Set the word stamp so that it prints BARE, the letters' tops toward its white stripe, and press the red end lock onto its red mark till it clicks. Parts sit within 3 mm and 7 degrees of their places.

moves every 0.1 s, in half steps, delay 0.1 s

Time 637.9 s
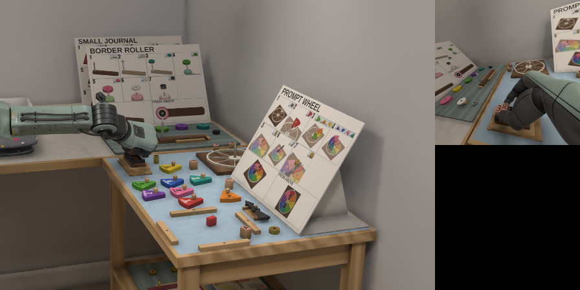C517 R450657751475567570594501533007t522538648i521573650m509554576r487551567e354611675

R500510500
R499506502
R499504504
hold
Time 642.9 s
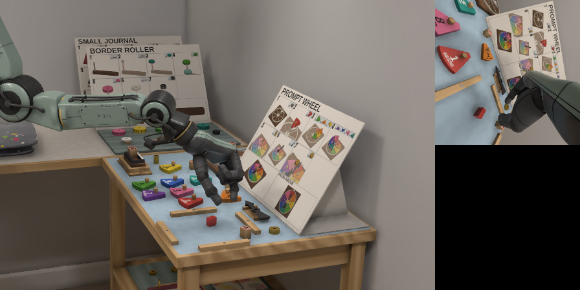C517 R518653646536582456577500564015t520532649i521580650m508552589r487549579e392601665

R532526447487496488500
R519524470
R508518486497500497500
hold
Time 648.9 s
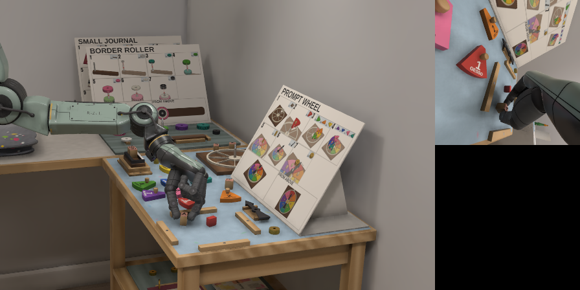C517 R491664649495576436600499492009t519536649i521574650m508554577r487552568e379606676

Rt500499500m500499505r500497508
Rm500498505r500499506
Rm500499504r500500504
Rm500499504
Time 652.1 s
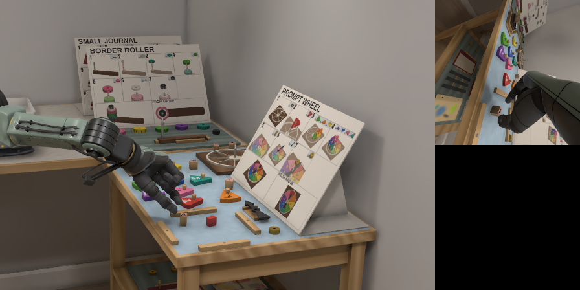C517 R484658649566575492513500599019t519530649i520583650m508552589r487548580e371608662

R499500498499490502500
hold
hold
hold
hold
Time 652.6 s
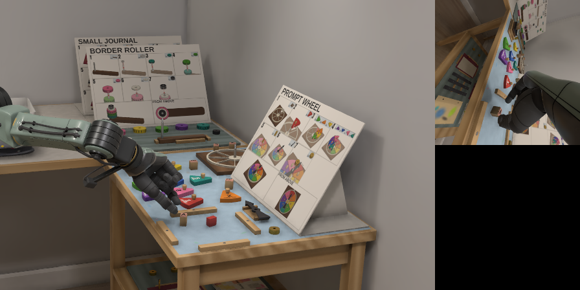C517 R484658649565575495508500600019t519530649i520583650m508552589r487548580e372607661

hold
R506508500500496500500
R513514498500494500500
R518518497500496500500
R517522499500498500500
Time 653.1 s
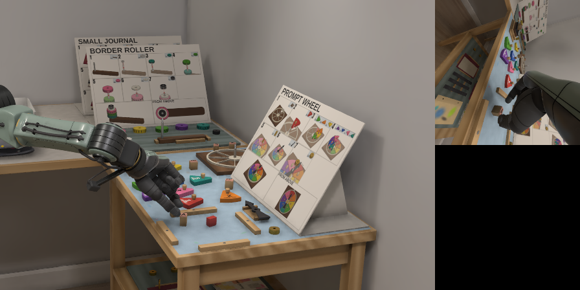C517 R487661649566575497505500600019t519530649i520583650m508552589r487548580e376606659

R517518499500498500500
R513514500t500503500i500497500
R508510500t500506500i501494500
R504506499i501494500
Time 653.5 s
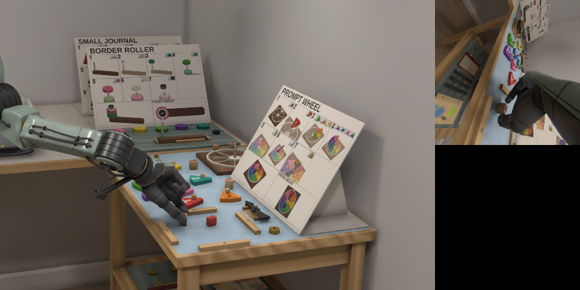C517 R490664649566575497504500600015t519532649i520580650m508552589r487548580e379605658

Rt500505500i501494500
Rt500504500i500494500
Rt500504500i500494500
Rt500503499i500496499
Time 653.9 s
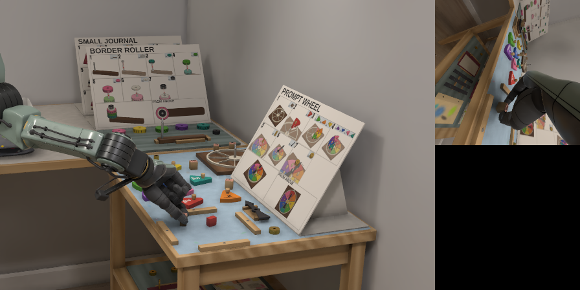C517 R490664648566575497504500600008t519536649i521574651m508552589r487548580e379605658

Rt501510497i502490496m500500497r500500497
Rt502517494i503483493m500499496r500500496
R500496500t502519494i503482494
R499482502500502500500m500500496r500500497
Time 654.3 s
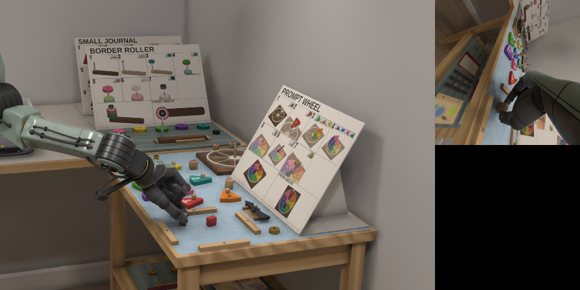C517 R490664648566575497504500600005t519537648i521573650m508551586r487549576e379605658

R497464510500504500500m500500496r500500497
R487454536500510500500i503482494m500500496r500500497
R478454562500516500500m500500496r500501497
R469466583500522500500m500500496r500501497
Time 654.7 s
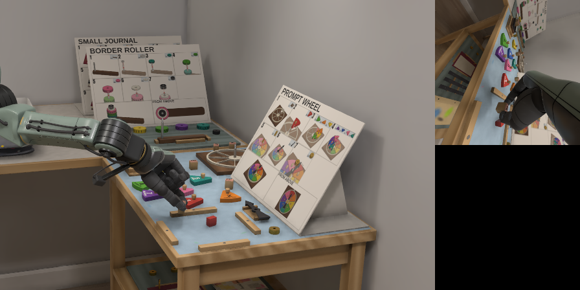C517 R487655655565576492512500599006t519537648i521573650m508552581r487549572e372608663

R464478594501526498500
R463488598501528498500m500501497r500501497
R465492596500530500500
R468494588501528498500
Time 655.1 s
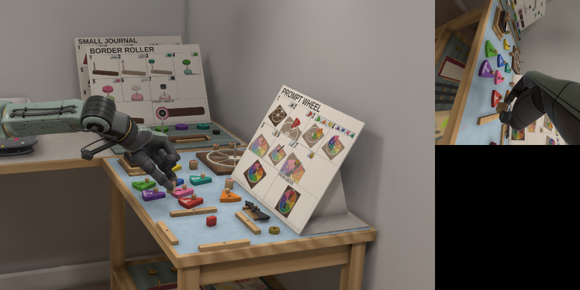C517 R479652675561576478533501594006t519538648i521573650m509553577r487550569e354611672

R470496581501526498500m500501499r500502499
R472498573501526498500
R476498568501524498500
R477498564502522499500
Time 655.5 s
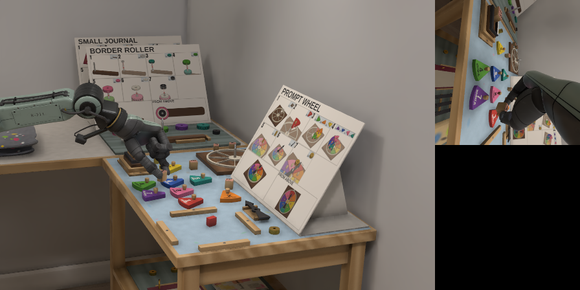C517 R473651691556575465551501586006t519538648i521573650m509554576r487552568e343611673

R479498563502522501500
R478498560500520500500
R478496560501520498500
R478498562502522499500
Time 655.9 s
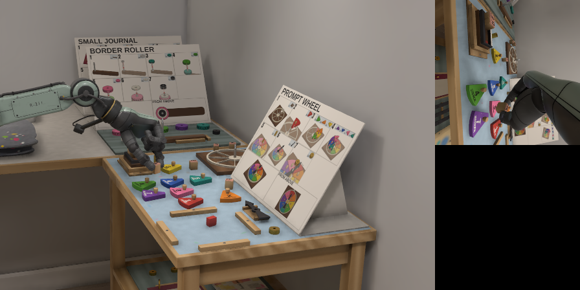C517 R468650704550575457565500576006t519538648i521573650m509554576r487552568e343611671

R478498569502524501500
R476498574502526501500
R474496582500530500500
R470496589500532500500
